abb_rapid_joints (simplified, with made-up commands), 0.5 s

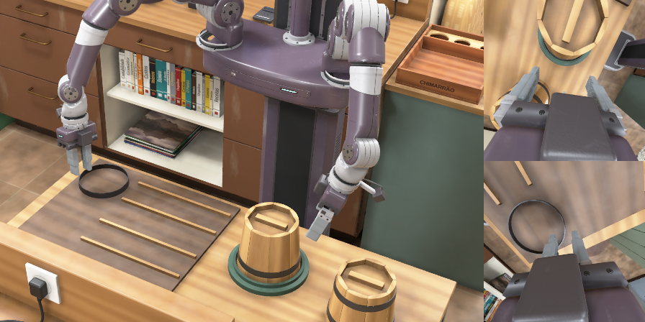R joints 29 54 24 76 26 26 -127, 479 -375 885, 14 14 -98, 96 -27 10, 30. L joints 25 47 9 93 30 40 -130, 470 302 981, 6 -32 -95, -98 -18 0, 94. Torso joints 815. Base. Camera 1797 761 2149, -72 -36 -59, -47 88 3
T_ROB_R: MoveAbsJ [29.3,53.9,23.8,75.7,25.5,25.6,-127.1], v10, fine, tool0;
T_ROB_R: g_MoveTo 29.9;
T_ROB_L: MoveAbsJ [25.2,46.7,9.1,93.3,29.9,39.6,-129.6], v10, fine, tool0;
T_ROB_L: g_MoveTo 94.0;
Set_torso [814.7];
Set_base [0.0,0.0,0.0];

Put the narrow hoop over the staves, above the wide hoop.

T_ROB_R: MoveAbsJ [28.6,56.7,24.8,73.3,28.3,24.2,-129.2], v40, fine, tool0;
T_ROB_L: MoveAbsJ [25.2,46.8,9.1,93.3,29.9,39.6,-129.6], v10, fine, tool0;
Set_base [0.1,-0.2,0.0];
